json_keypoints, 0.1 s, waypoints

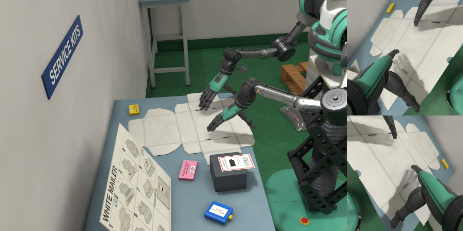R 471 -54 880, -16 -9 -98, 84 51 -19, 96, tips 17 -31 114, 27 144 97, 4 154 102, -18 144 98, -38 123 85. L 443 179 890, -19 6 -98, -93 31 20, 96, tips 17 31 114, 27 -143 97, 4 -154 102, -18 -145 97, -39 -123 85. Base. Camera 625 1475 1830, 4 -83 -55, -100 0 -7
{"right": {"points": [490.3, -42.7, 997.7, 422.1, -82.9, 890.6, 519.8, -24.2, 869.1], "thumb": [16.9, -30.9, 113.8], "index": [26.7, 143.5, 96.6], "middle": [4.5, 153.7, 101.9], "ring": [-17.9, 144.5, 97.5], "little": [-38.5, 123.3, 84.9]}, "left": {"points": [466.6, 171.8, 1007.5, 389.6, 197.0, 901.7, 497.3, 160.8, 878.2], "thumb": [17.3, 30.7, 114.4], "index": [26.6, -143.4, 96.6], "middle": [4.4, -153.7, 101.7], "ring": [-17.7, -144.5, 97.2], "little": [-38.6, -123.1, 84.7]}, "base": [0.0, 0.0, 0.000]}

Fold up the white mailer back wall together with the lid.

{"right": {"points": [488.4, -43.0, 986.1, 421.9, -83.0, 877.7, 520.0, -24.2, 857.9], "thumb": [16.9, -31.0, 113.7], "index": [26.7, 143.8, 95.8], "middle": [4.5, 153.6, 102.0], "ring": [-17.6, 144.3, 97.7], "little": [-38.5, 123.4, 85.1]}, "left": {"points": [466.3, 171.7, 979.5, 389.5, 196.9, 873.5, 497.3, 160.9, 850.4], "thumb": [16.7, 30.0, 114.2], "index": [26.6, -144.4, 95.6], "middle": [4.4, -153.8, 101.5], "ring": [-17.7, -144.7, 97.0], "little": [-38.7, -123.4, 84.5]}, "base": [0.4, 0.4, -0.001]}
